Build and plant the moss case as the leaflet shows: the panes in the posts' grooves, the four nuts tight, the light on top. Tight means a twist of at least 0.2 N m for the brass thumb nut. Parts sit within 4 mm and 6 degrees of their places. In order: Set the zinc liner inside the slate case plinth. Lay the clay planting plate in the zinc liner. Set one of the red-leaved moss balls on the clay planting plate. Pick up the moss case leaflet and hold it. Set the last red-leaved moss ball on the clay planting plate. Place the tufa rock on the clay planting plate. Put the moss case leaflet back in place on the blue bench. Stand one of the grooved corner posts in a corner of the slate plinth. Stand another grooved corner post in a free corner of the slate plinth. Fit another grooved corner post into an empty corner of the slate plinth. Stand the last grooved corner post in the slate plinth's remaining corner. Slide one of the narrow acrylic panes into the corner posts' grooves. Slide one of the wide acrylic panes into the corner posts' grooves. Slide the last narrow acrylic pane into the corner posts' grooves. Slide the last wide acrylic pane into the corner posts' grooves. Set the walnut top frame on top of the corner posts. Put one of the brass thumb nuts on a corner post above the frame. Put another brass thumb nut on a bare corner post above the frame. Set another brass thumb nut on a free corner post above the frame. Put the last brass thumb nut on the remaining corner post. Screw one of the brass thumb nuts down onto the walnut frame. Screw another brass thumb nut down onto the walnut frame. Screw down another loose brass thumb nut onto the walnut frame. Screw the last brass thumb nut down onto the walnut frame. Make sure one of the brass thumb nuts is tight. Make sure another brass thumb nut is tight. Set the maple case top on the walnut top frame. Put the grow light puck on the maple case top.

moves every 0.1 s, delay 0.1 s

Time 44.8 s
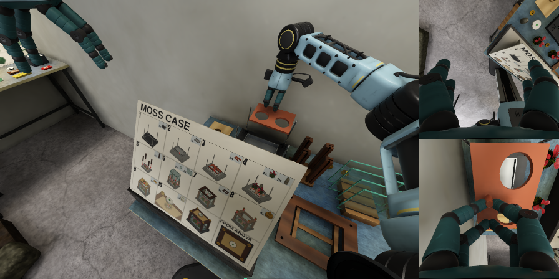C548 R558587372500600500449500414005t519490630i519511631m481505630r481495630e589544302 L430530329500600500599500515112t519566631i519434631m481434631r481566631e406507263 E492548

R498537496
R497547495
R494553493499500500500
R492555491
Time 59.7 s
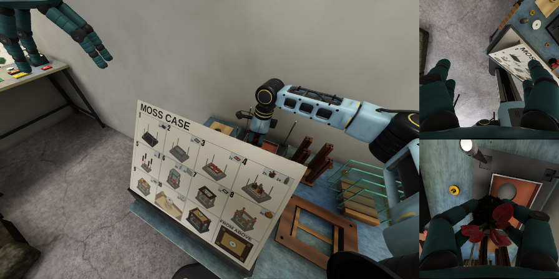C547 R545619357499600499538501592031t518477630i519524631m481523631r481478630e596556298 L430530329500600500599500515112t519566631i519434631m481434631r481566631e406507263 E492548

R504525523501512499500
R501520509
R500512502
hold
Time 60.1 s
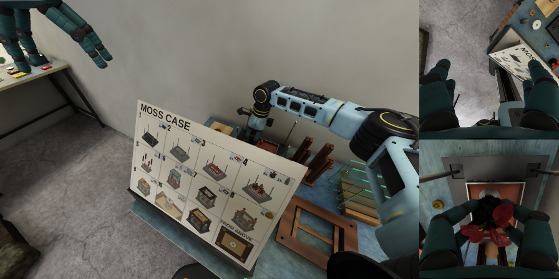C548 R547626365500600499551501586031t518477630i519524631m481523631r481478630e590559302 L430530329500600500599500515112t519566631i519434631m481434631r481566631e406507263 E492548

hold
R500499499501500500500
R500499499
hold
hold
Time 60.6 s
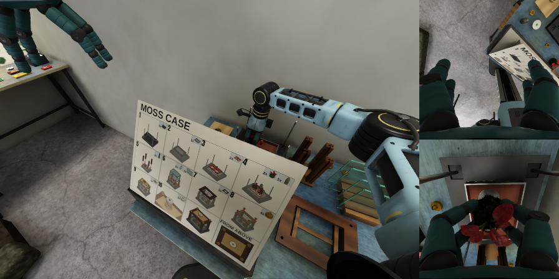C548 R547626365500600500551500586031t518477630i519524631m481523631r481478630e590559302 L430530329500600500599500515112t519566631i519434631m481434631r481566631e406507263 E492548

hold
hold
R499499499
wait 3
R499508498
R499517498500499500500
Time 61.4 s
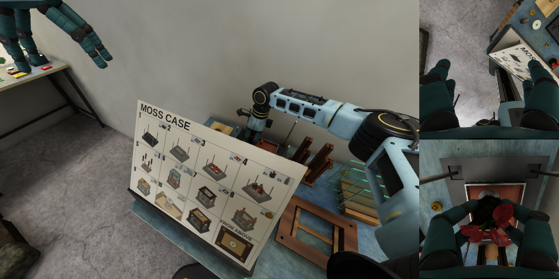C548 R547626365500600500551500586031t518477630i519524631m481523631r481478630e589559302 L430530329500600500599500515112t519566631i519434631m481434631r481566631e406507263 E492548

R499522498
R500521498
R500517499
R500514499
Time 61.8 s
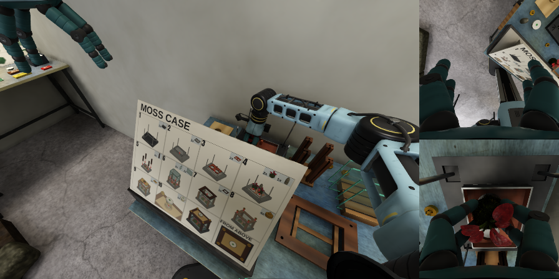C548 R546633365500600500551500586031t518477630i519524631m481523631r481478630e588562302 L430530329500600500599500515112t519566631i519434631m481434631r481566631e406507263 E492548

R500509499
hold
hold
hold
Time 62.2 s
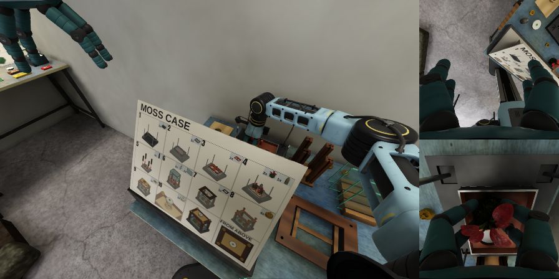C548 R546636365500600500551500586031t518477630i519524631m481523631r481478630e588563303 L430530329500600500599500515112t519566631i519434631m481434631r481566631e406507263 E492548

hold
Rt500503500i500495499m500495499r500504499
R500498498t500501500i500501500m500501500r500501500
R500497498t500498500i500502500m500502500r500498500
R500495499t500496500i500504500m500504500r500496500
R500493499t500489500i500510500m500510500r500488500
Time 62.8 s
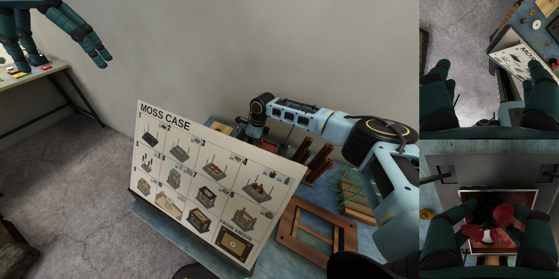C548 R546636365500600500551500586033t519476631i519526631m481525631r481477631e588563302 L430530329500600500599500515112t519566631i519434631m481434631r481566631e406507263 E492548

R499492499t500483500i500516500m500517500r500482500
R499492499r500485500
R500492499m500509500r500491500
R500493499
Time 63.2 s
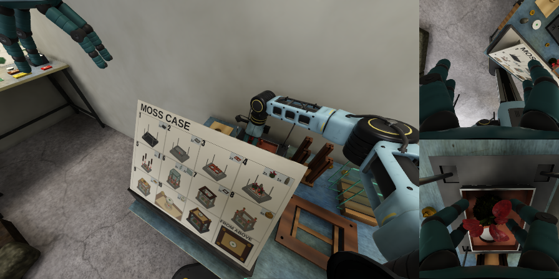C547 R546634365500600500551500586062t519460631i519538631m481538631r481462631e588563302 L430530329500600500599500515112t519566631i519434631m481434631r481566631e406507263 E492548

R500494499
R500495498
R500494498
R500491499
